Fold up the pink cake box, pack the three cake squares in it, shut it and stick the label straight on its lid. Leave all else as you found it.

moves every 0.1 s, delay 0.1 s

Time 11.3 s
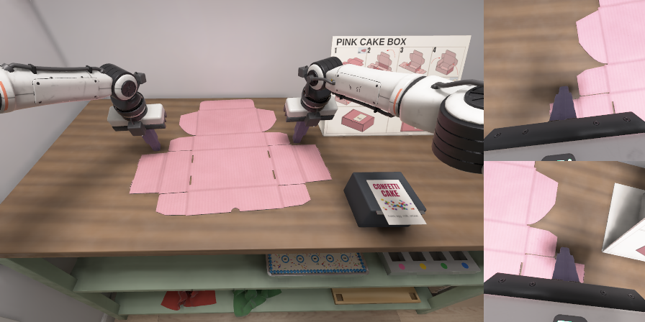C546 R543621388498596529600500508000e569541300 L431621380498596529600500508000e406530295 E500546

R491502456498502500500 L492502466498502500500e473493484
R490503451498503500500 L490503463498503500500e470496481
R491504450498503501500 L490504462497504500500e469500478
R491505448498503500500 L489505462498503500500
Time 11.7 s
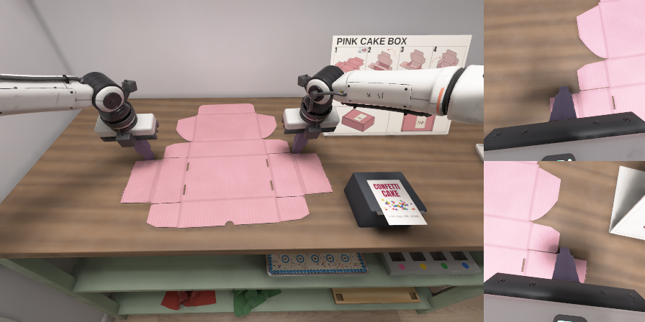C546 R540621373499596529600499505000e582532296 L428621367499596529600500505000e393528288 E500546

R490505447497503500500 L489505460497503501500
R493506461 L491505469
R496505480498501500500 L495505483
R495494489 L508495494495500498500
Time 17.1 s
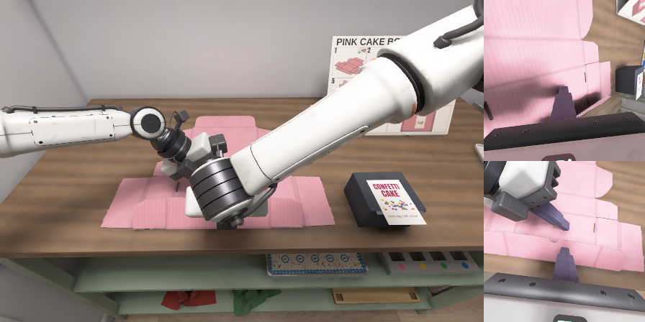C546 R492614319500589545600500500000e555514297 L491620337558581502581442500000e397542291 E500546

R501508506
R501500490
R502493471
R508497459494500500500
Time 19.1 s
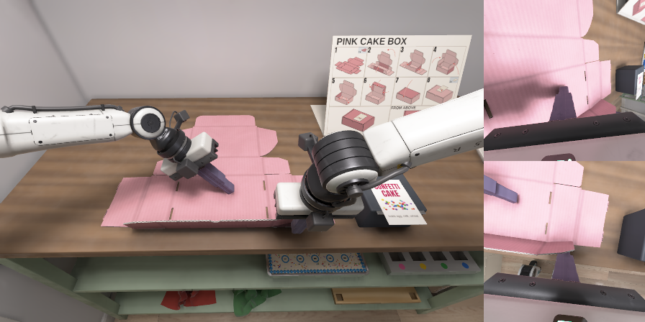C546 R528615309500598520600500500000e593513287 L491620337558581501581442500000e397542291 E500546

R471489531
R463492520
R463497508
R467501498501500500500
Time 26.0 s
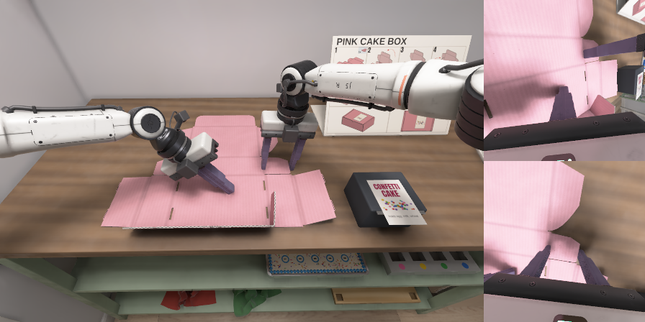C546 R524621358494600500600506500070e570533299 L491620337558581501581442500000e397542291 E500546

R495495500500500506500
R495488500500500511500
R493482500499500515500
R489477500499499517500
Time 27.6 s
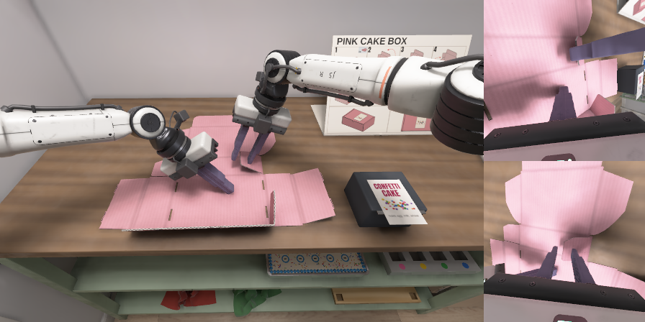C546 R497614358470595500595530500035e564534300 L491620337558581501581442500000e397542291 E500546

R497515501
R499509501
hold
hold
R511485502499499503500
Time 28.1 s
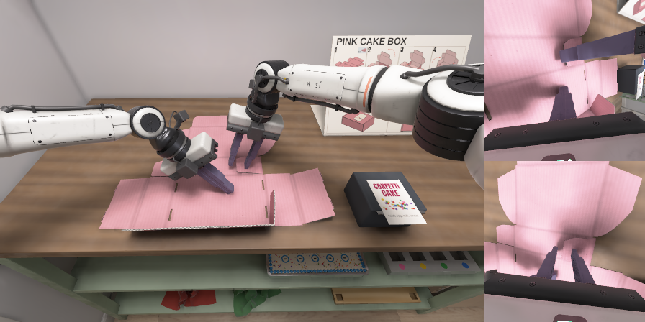C546 R496618358473596500596527500035e560537300 L491620337558581501581442500000e397542291 E500546

R522466502499498505500
R533459502500498503500
R533464499500499500465 L500505499
R513472489499500503500e525481493 L500487499
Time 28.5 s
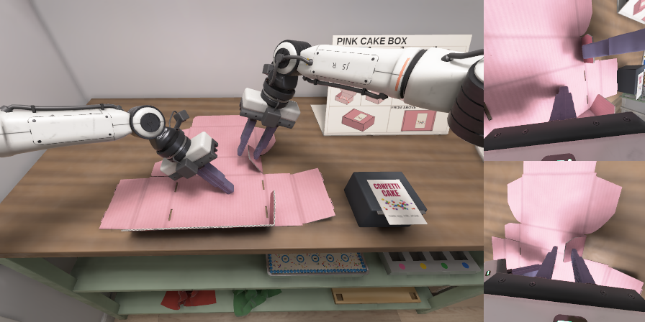C546 R502608358469595500595531502035e570531299 L491620337558581501581442500000e397541291 E500546

R489479475499500507500e524485492 L500465499
R472487465499500510500e521492493 L498450499
R465495463499500511500 L494452496500500502500
R465506466499500510500 L483465486501500507500
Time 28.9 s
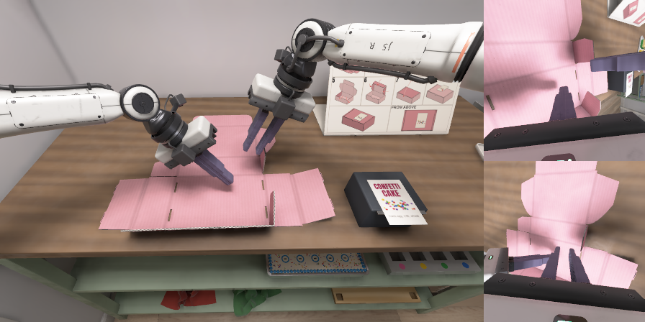C546 R504597350463593500593537502023e580524295 L491610336558582501582442501000e395535289 E500546

R470515470500499508500 L471479476501499511500
R482527481500499505500 L463492469502499513500e481475480
R493538493 L459500466502499515500e482478479
R499544499499500501500 L458503466502499515500e482483478
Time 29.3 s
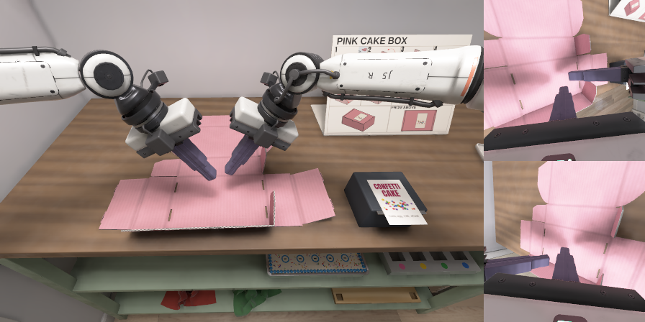C546 R490601336451587499587549503000e583528295 L482596329548588503588452500000e388523282 E500546

R501542501 L458504466502499515500e482486477
R500531500 L458504466501499516500
R500520500 L458503466501499516500
R500510501 L458504466502499516500
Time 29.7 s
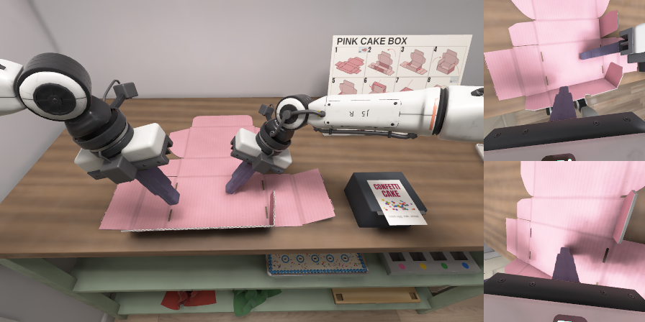C546 R489620336450587498586550502000e582538296 L461597312524597508597476501000e380517272 E500546

L460508468503499515500
L468522478504498512500
L479537489506499509500
L489547498507500505500
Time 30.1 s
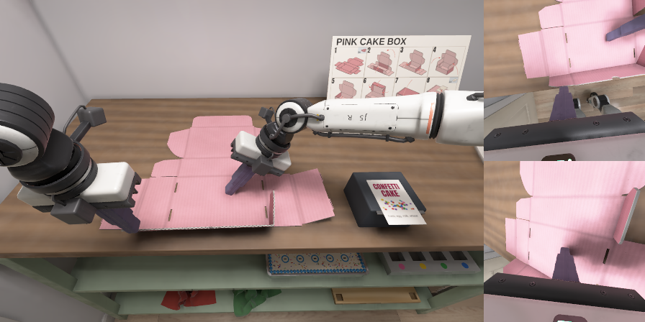C546 R489620336449586499586551502000e582538297 L445602300504599515600496502000e374518265 E500546

L497546503507500502500e500530511
L500529503504500500500e499524506
L500510502
hold
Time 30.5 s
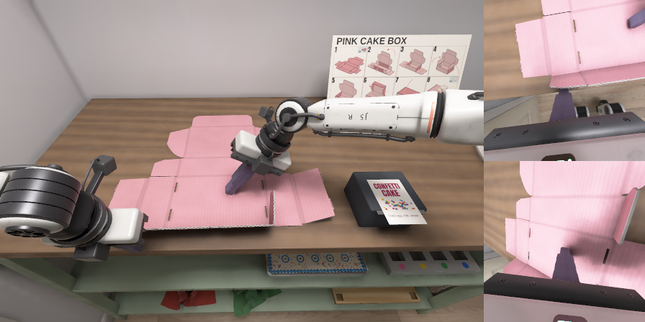C546 R489620336449586499586551502000e582538296 L442619299499597524600500502000e374527268 E500546

L500501501500500500500
hold
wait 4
L499501502
hold
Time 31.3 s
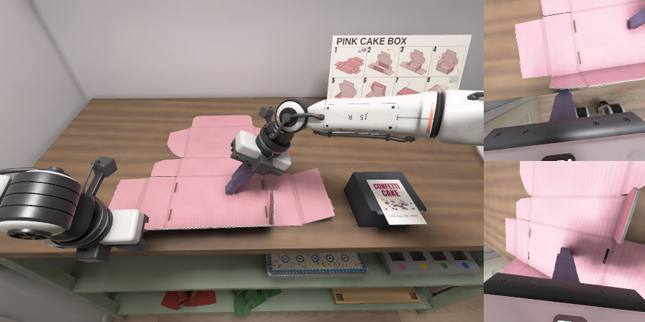C546 R489620336449586499586551502000e582538296 L442619299500597524600500502000e374528268 E500546

hold
hold
L497494514
L495487528
L502484536
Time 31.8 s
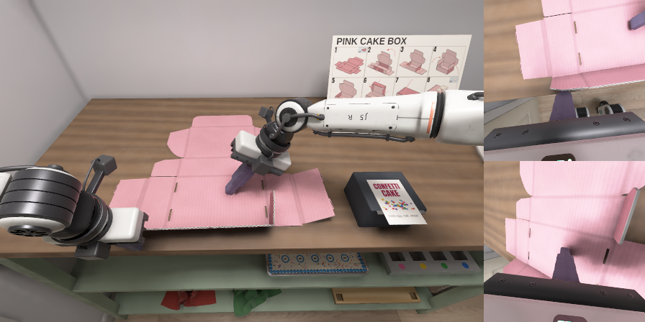C546 R489620336449586499586551502000e582538296 L441618302500597524600500502000e373527268 E500546

L513484538
R501508500 L528486532e527486529
L537490522
L537496510
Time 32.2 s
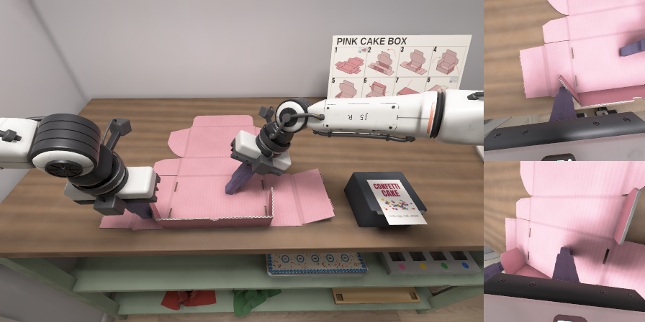C546 R489620336449586499586551502000e582538296 L447612316499597523600500502000e381523276 E500546

L533501500
L527505492
L521507488
L514507488
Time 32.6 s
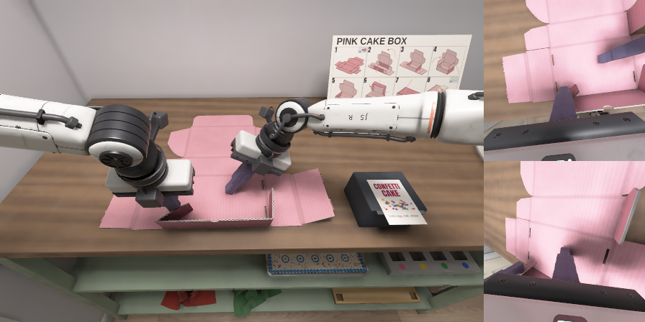C546 R489620336449586499586551502000e582538296 L462611317499597524600500502000e393521286 E500546

L509506490
L504504494
L501502498
Le501497500
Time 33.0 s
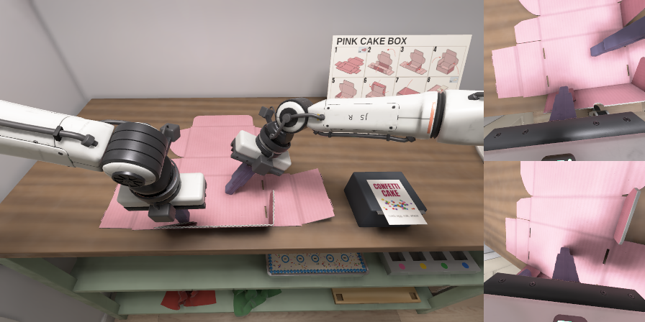C546 R489620336449586499586551502000e582538296 L466613312499597524600500502000e396522288 E500546

L497500503
L485495513
L471491521
L462494515
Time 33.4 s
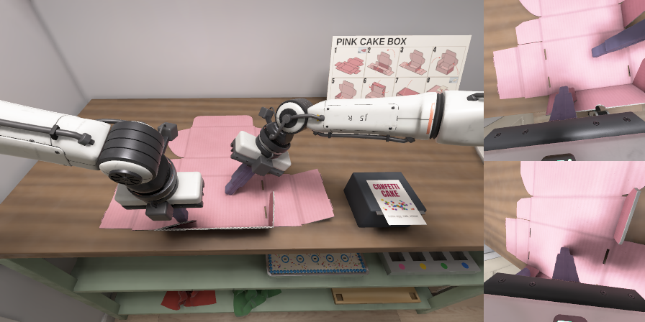C546 R489620336449586499586551502000e581538296 L463613314500597524600500502000e394521287 E500546

L458499505
L456501500499500500500e468504468
L455503502497500500540e471504468
L457503510493500499540e479505475
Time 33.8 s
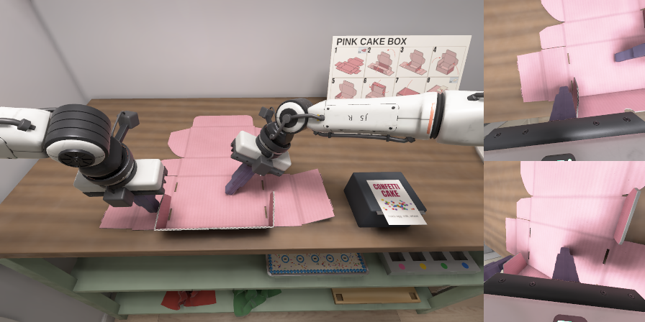C546 R489620336449586499586551502000e582538296 L446611318500597523600499502000e379523274 E500546

L459504518489500498540
L461505523488500497540
L466507523488500497540
L478518517491501498524
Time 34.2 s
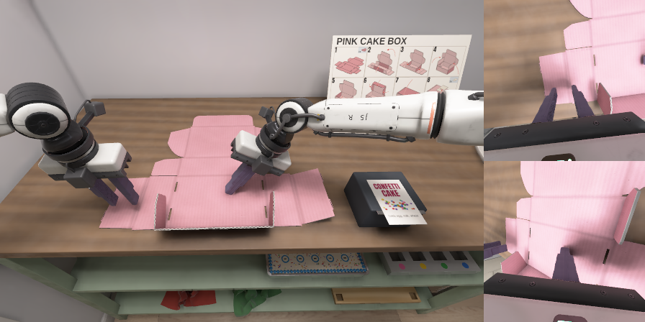C546 R489620336449586499586551502000e582538296 L427612325504599510600496502046e373525267 E500546

L490526511495501499500
L496520505498500500500
hold
L500501501
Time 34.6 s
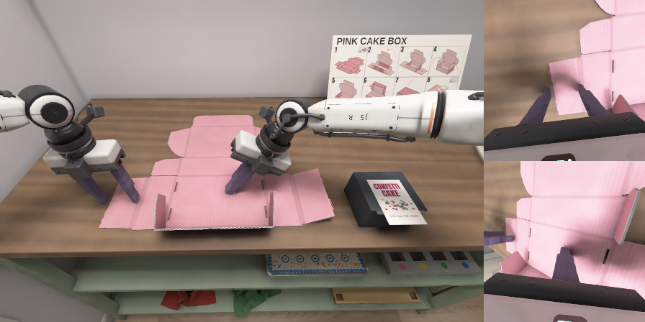C546 R489620336449586499586551502000e582538296 L421620330507600500600493502070e376529272 E500546

hold
L500501501
L501503503
L503505504500501500500
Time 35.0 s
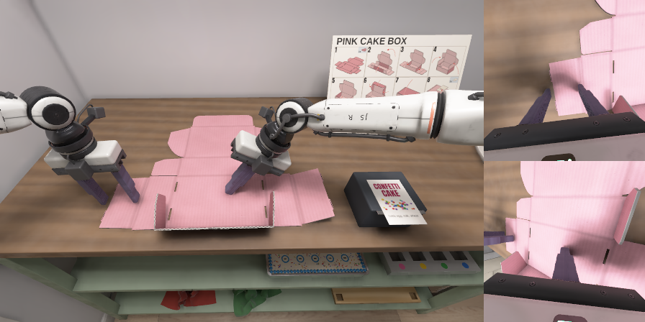C546 R489620336449586499586551502000e582538296 L421620330506600500600494502070e376529272 E500546

L506504503
L509502502
L509502501e504496504
L507501501
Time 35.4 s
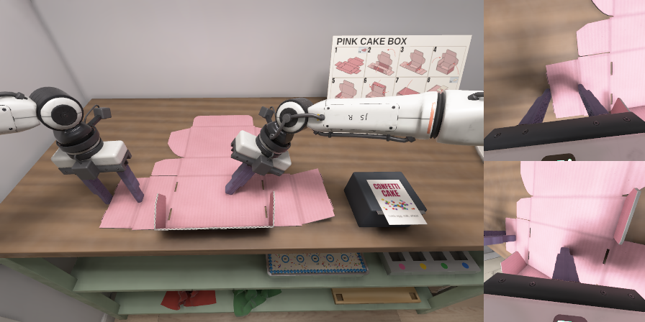C546 R489620336449586499586551502000e582538296 L424621331505600500600495502071e377530274 E500546

L506499501
L507495501
L508489501
L510484501
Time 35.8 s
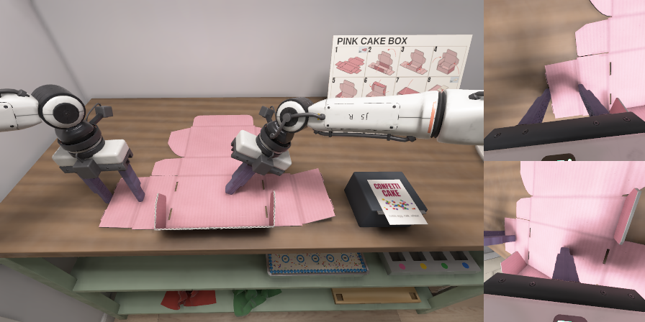C546 R489620336449586499586551502000e582538296 L424620331505600500600495502072e378528274 E500546

L512480501
L515479501
L519480501
L522482501500500497500
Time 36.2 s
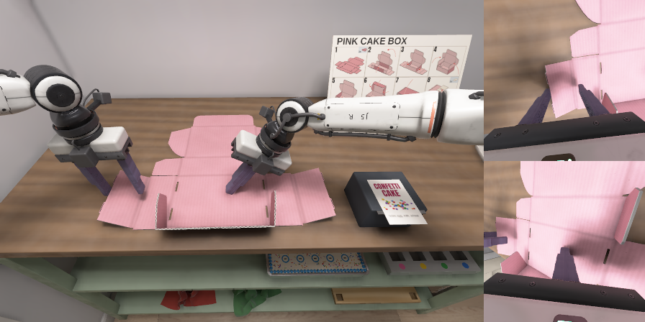C546 R490620337449586499586551502000e582538296 L427611331504600500600496502072e379525274 E500546

L526485501500500495500
L522491501
L499503501500501496500
L475513502e487506487
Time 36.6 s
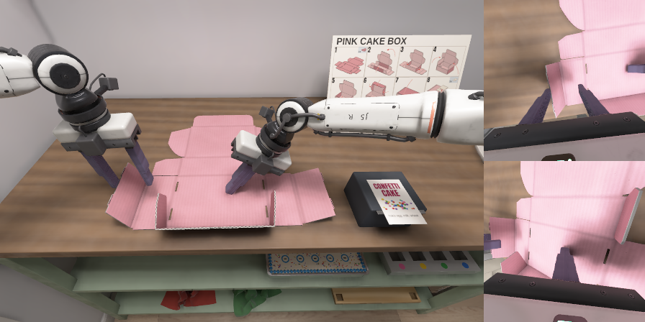C546 R489620337449586499586551502000e582538296 L434604331506600500600494502071e381522276 E500546

L470516514
L478513528500500499500
L489508539
L497502545500500501500
